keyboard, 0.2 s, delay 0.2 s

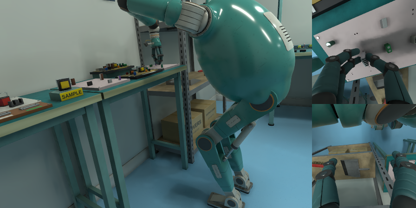R 369 -86 1343, 0 100 1, -62 1 -79, 126, tips 0 -75 146, 12 74 147, -12 74 147. L -3 104 1277, 0 100 1, -52 -1 85, 10, tips 0 12 146, 12 -18 146, -12 -12 148. Base. Camera 949, -4 29 96, 99 12 0

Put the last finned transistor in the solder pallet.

L> a5 r13 s6 x10
